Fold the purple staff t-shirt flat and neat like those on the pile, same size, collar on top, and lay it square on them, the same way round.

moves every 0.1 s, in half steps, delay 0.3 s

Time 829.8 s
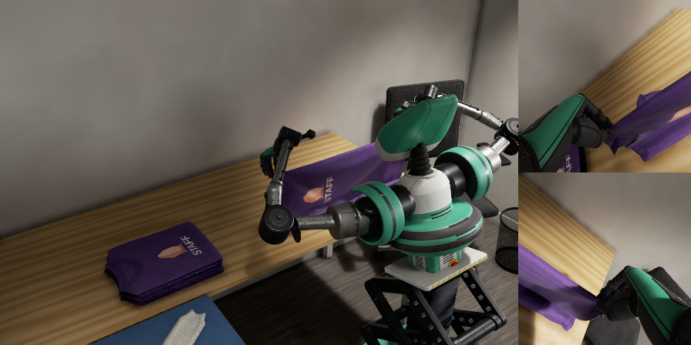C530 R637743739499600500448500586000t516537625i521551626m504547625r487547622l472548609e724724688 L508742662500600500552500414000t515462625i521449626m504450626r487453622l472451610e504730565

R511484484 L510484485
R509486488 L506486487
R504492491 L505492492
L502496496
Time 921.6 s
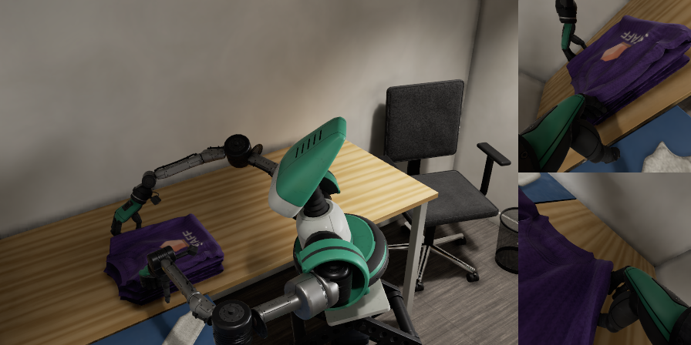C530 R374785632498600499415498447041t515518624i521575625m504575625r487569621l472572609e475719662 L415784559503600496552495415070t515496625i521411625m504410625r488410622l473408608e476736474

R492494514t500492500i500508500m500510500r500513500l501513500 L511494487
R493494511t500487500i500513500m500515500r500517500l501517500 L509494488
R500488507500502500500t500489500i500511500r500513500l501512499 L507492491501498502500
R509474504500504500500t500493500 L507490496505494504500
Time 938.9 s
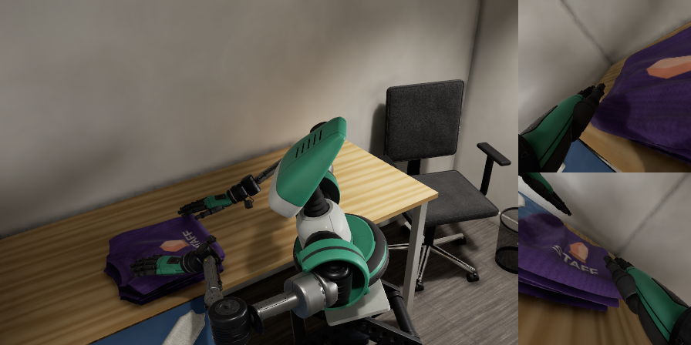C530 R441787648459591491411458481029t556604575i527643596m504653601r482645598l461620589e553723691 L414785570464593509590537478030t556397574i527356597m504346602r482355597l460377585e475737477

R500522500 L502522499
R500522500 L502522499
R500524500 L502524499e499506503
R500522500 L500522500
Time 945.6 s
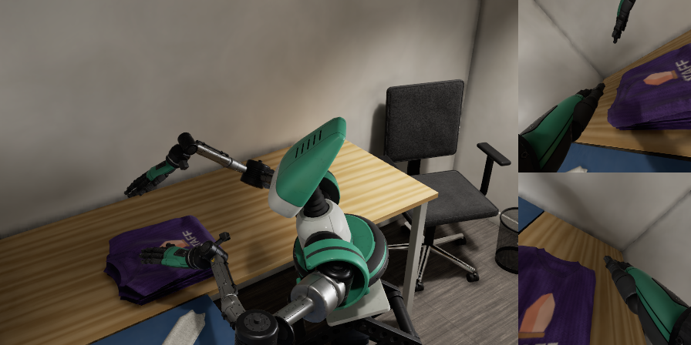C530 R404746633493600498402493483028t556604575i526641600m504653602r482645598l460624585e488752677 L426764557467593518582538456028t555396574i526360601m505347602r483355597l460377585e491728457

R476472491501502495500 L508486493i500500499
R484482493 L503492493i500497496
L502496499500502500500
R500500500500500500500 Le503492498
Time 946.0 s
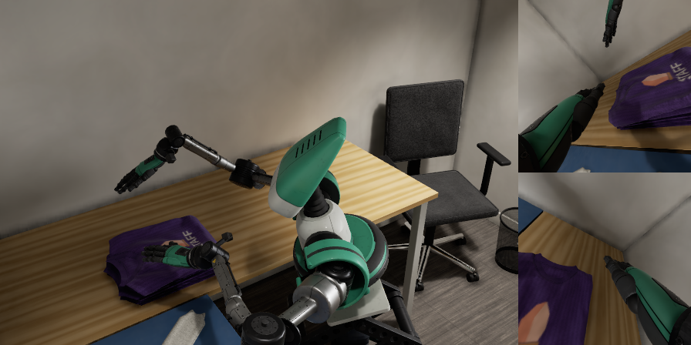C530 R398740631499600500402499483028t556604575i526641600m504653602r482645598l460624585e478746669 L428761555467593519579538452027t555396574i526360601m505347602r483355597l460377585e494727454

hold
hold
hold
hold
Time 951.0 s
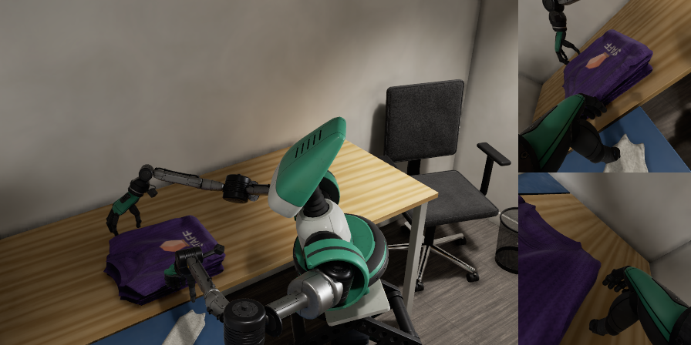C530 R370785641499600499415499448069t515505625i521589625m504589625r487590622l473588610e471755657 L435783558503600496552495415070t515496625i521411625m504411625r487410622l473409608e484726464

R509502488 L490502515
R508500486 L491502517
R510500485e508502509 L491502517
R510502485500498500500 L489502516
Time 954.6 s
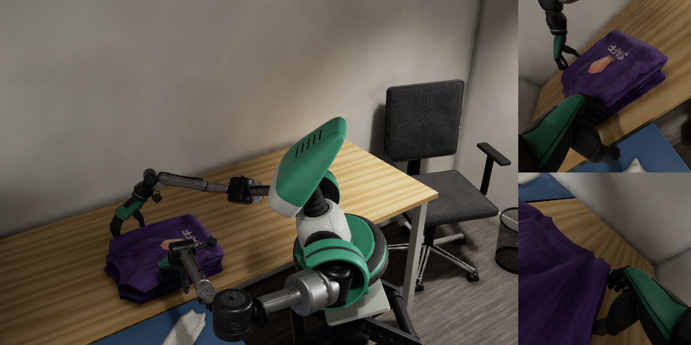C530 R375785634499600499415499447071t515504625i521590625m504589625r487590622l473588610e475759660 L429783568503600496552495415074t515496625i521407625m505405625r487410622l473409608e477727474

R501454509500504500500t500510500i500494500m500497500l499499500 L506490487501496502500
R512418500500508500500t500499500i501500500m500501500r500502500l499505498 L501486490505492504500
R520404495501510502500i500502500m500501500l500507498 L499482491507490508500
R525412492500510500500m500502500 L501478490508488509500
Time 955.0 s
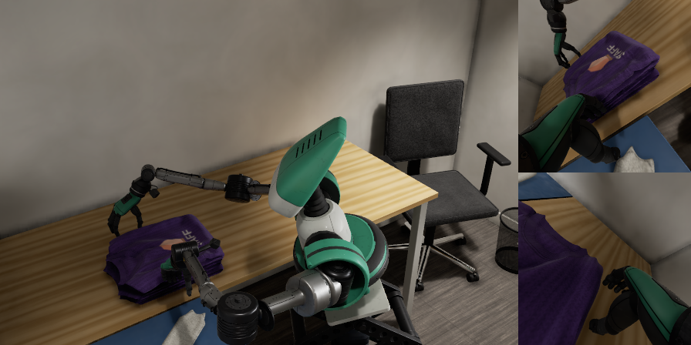C530 R372783638499600499415499447066t515507625i521588625m504589625r487586622l473584611e473756658 L431782563503600496553495415070t515496625i521410625m504410625r487410622l473409608e480725470

R527424491500512500500l499505498 L498476489509486511500
R529428490499512498500i500501500 L498474489511484510500
R532432490499514498500 L497474488512484512500
R533436489500514500500 L499472487512484512500
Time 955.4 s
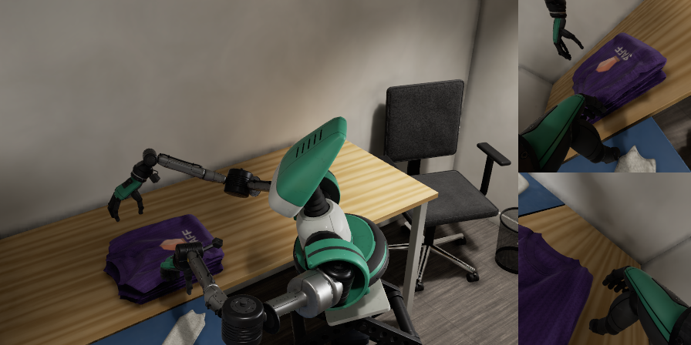C530 R376765637498600499412498453069t515505625i521589625m504589625r487589622l473589609e473751660 L431778561497600501559502419070t515496625i521410625m504410625r487410622l473409608e483725466

R533444489500514500500 L499472487513482513500
R533448489499514498500e505480513 L499470487512482512500
R533454489501514497500 L497470488512482512500
R533462489501514497500 L497472488512482512500e519498484
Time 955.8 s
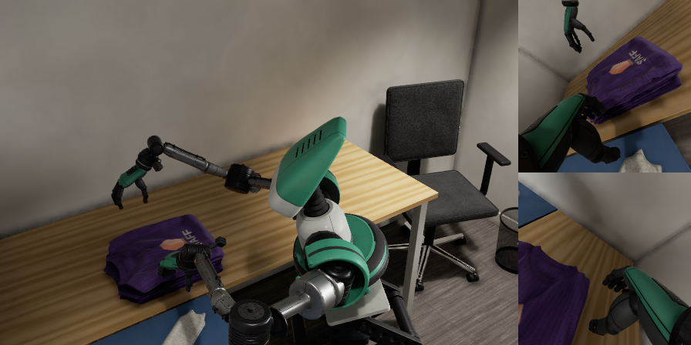C530 R382752635498600500407498462070t515504625i521589625m504589625r487589622l473588609e474748663 L430773559489599508567513427070t515496625i521410625m504410625r487410622l473409608e487724461

R532468488500514500500 L500474488512482512500e519498484
R531474489500514500500 L500474488512484512500e519500484
R527480491500512500500 L498476489511486510500
R524484493499510498500 L497478490510486508500
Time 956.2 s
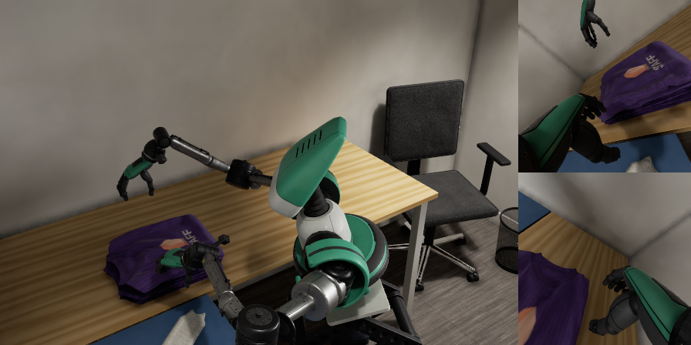C530 R389743633500600500404500472070t515504625i521589625m504589625r487589622l473588609e475744665 L429767557479597514575525438070t515496625i521410625m504410625r487410622l473409608e492724457

R522488494499510498500 L498482492507488508500
R517492494499508498500 L499484494507490508500
R511496496
hold
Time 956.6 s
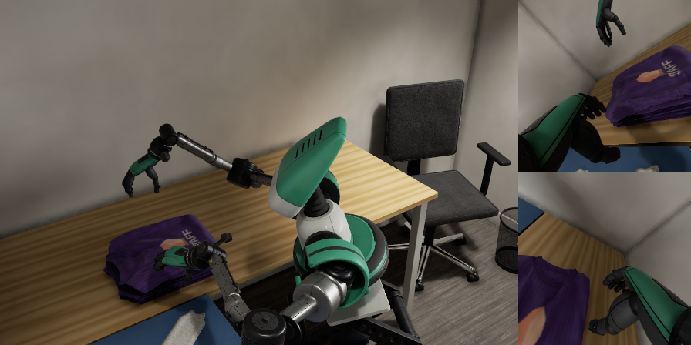C530 R394739631499600500402499480070t515504625i521589625m504589625r487589622l473588609e476744667 L428762555471594519578534448070t515496625i521410625m504410625r487410622l473409608e495725455

hold
hold
hold
L502498499
R502498499
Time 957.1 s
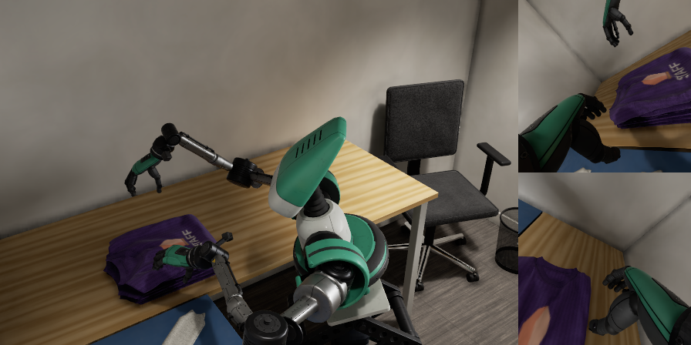C530 R396738630500600500401500483070t515504625i521589625m504589625r487589622l473588609e476744667 L428761554468593520579537452070t515496625i521410625m504410625r487410622l473409608e496725454

hold
R502498499
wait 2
R511496503t500493500i500507500m500507500r500507500l500507498 L507496500t500506500i500494500m500494500r500494500l499495498
R519492505t500487499i500512500m500512500r500513500l499512495 L514490503t500511500i500489500m500489500r500489500l499490496
R530488508t500485498i500514499m500515500r500516500l499515493 L522484505t500515498i500485499m500484500r500484500l500490495
R534488510l499512494 L527482507m500489500l500491496
R538486510i500504499l500507497 L529480506
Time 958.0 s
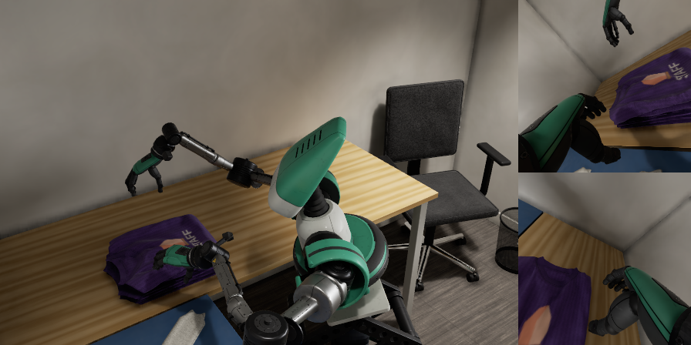C530 R397738631500600500402500483078t515501625i521593626m504593625r487593622l473591609e476744667 L429760554468593520579537452077t515499625i521407625m504407626r487407622l472406607e496725454

R538486510l499505497 L529478506
R541484510m500501500 L529476506t500501500
R542486512 L532478507
R544486511l500500501 L532478507e508482498
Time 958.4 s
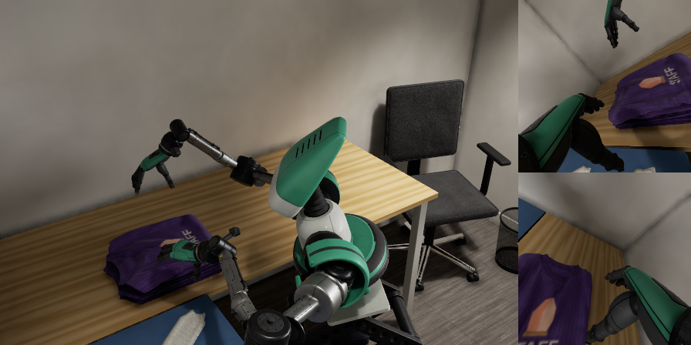C530 R404735632500600500401500483096t515488623i521605624m504606625r487607622l473603603e479744670 L434757555468593520579538452096t515512623i521394624m504394626r487393622l472397603e497724453

R541484510e523488523 L530478508
R540484509502500499500e528480527 L530480508
R536486509e527482526 L527482507
R530490508l500502499e521488520 L524484504
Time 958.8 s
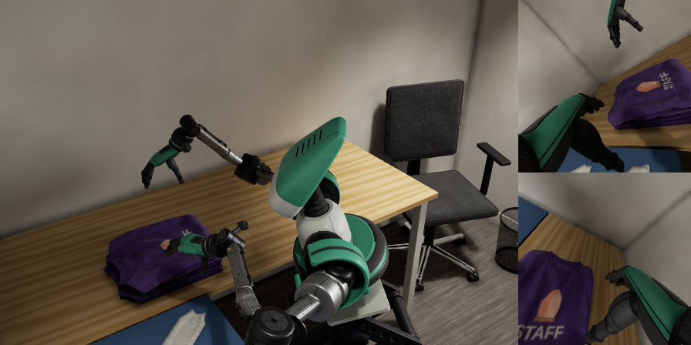C530 R412732634500600500401499483096t515488623i521605624m504606626r487607622l472605602e483744674 L440752557468593519579538452096t515512623i521394624m504394626r487393622l472397603e498722453

R525492506e519490516 L518486503
R514494503 L511492503
R505496501
hold
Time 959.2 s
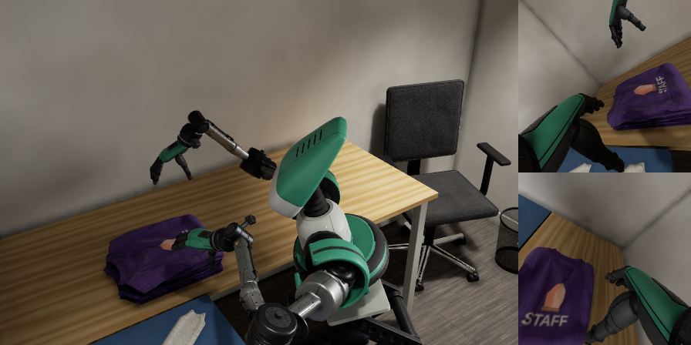C530 R419730636500600500401500483096t515488623i521605624m504606626r487607622l472603603e488741679 L446749558468593519579537451096t515512623i521394624m504394626r487393622l472397603e499719453

hold
R500500500
L500498500
hold
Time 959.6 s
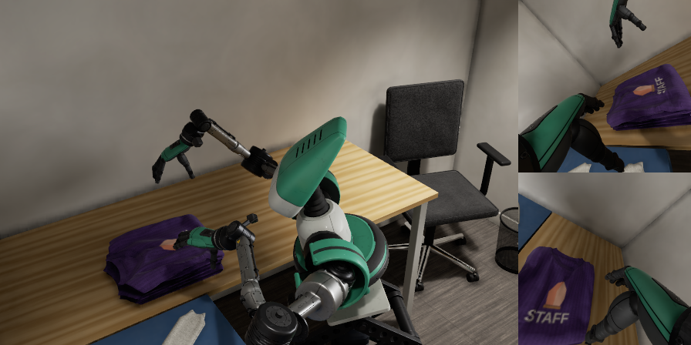C530 R420729636500600500401500483096t515488623i521605624m504606626r487607622l472605602e489740680 L447748558468593519579537451096t515512623i521394624m504394626r487393622l472397603e499718453

hold
hold
hold
hold
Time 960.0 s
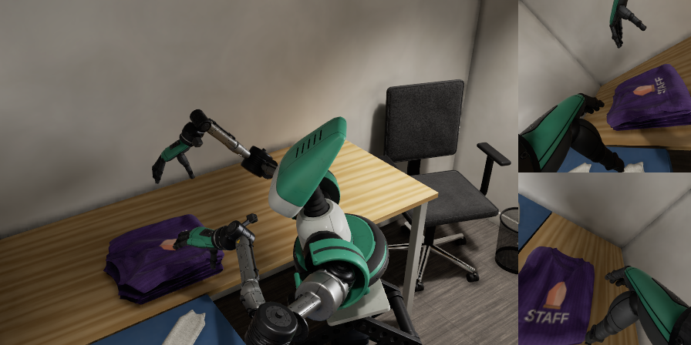C530 R420729636500600500401500483096t515488623i521605624m504606626r487607622l472605602e489740680 L446748558468593519579537451096t515512623i521394624m504394626r487393622l472397603e499718453

hold
hold
hold
hold
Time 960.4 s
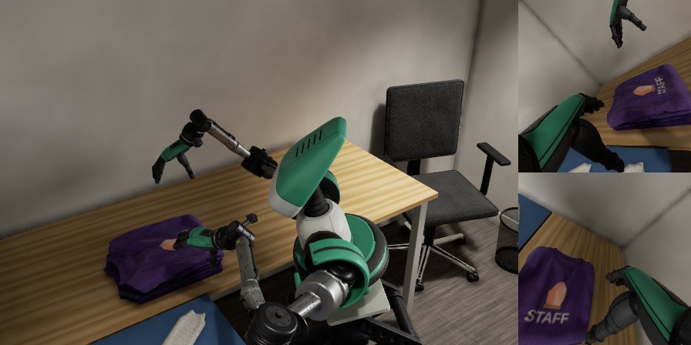C530 R420729636500600500401500483096t515488623i521605624m504606626r487607622l472605602e489740680 L446748558468593519579537451096t515512623i521394624m504394626r487393622l472397603e499718453

done
